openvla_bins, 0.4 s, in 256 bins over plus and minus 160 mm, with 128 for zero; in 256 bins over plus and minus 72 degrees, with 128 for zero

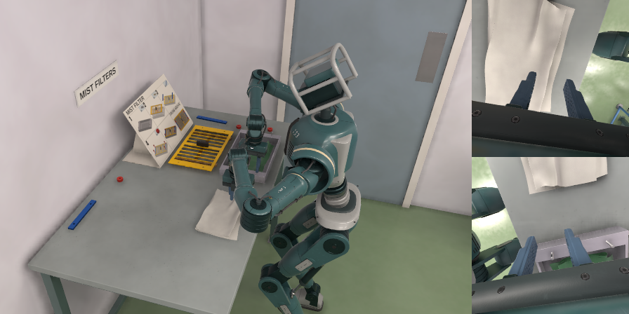R 63 46 1806, -6 87 49, -96 -19 22, 44. L 12 157 1653, 2 75 66, 95 18 -24, 44. Base. Camera 1171, 2 -82 -57

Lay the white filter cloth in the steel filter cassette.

106 171 81 128 128 128 102 107 171 81 129 128 128 102 128 128 128
